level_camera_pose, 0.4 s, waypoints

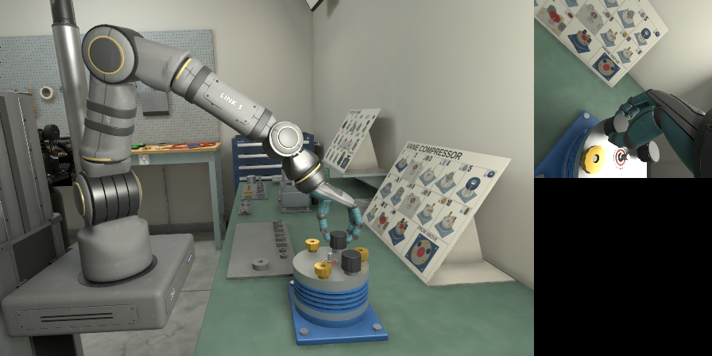R 129 238 574, -2 100 0, 100 2 -8, 26, tips 11 20 104, 20 58 106, 5 58 105. Base. Camera 368, -1 20 98, 100 4 0
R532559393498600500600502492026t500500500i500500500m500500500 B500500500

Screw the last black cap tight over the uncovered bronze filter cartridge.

R532559394500600500556501417011t504514497i499492498m500494498
